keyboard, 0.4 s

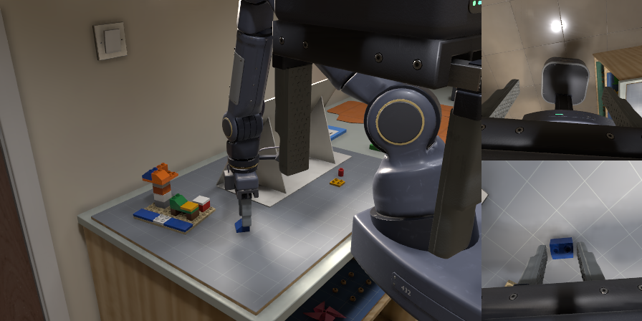R -5 534 920, 0 100 0, 14 0 -99, 39. L 68 123 244, 0 100 0, -55 0 83, 110. Base. Camera 577, -1 39 92, 100 3 0

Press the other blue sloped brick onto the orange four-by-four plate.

R> f1 x39
